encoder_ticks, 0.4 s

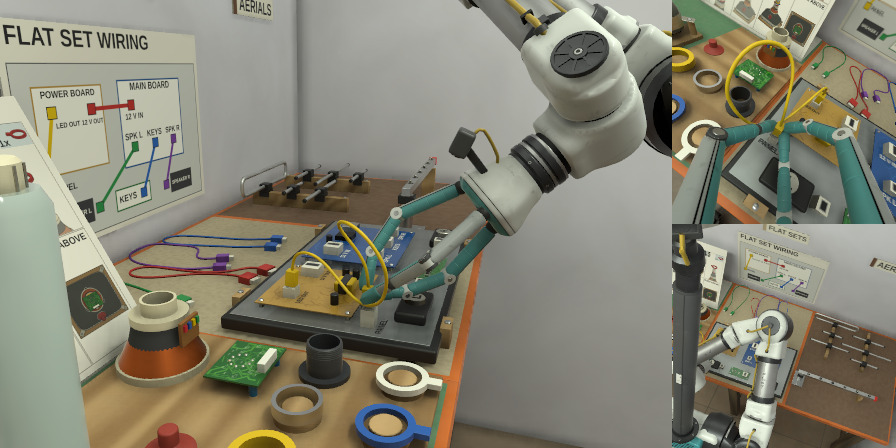R joints 145 -4 -100 133 -116 83 46, 461 138 802, 72 24 -65, 21 -97 -13, 7, tips 0 -17 203, 8 1 199, -3 2 198. Torso joints 116. Base. Camera 321 669 1042, 32 -90 -29, -94 -33 1
3693,1999,908,3563,725,2997,2570,7,0,-17,203,8,1,199,-3,2,198,116,0,0,2048

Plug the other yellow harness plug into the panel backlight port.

3691,1997,905,3561,726,2995,2568,0,0,-1,198,1,3,200,-9,2,202,116,0,0,2048
